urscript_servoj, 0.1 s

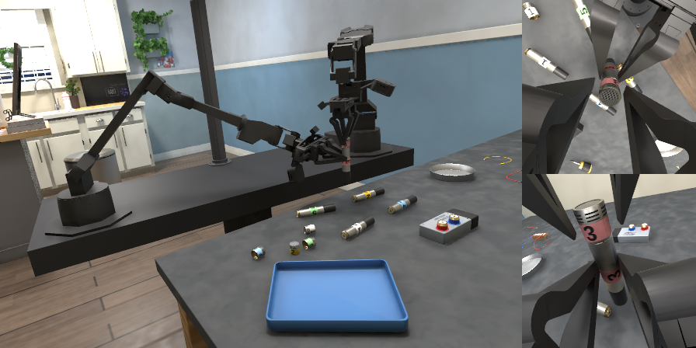R joints 75 45 73 -98 43 -65, 365 130 131, 83 48 -27, 50 -86 0, 19. L joints 47 21 76 1 84 84, 372 132 180, -1 0 -100, -61 79 1, 31. Camera 1051 -428 370, -87 41 -29, 45 89 -10
servoj([1.3065, 0.7929, 1.2746, -1.7064, 0.7535, -1.1296]) # right
rq_move(181) # right
servoj([0.8204, 0.3683, 1.3185, 0.0099, 1.4636, 1.4705]) # left
rq_move(136) # left

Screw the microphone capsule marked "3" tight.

rq_move(220) # right
servoj([0.8204, 0.3683, 1.3184, 0.0099, 1.4680, 1.8778]) # left
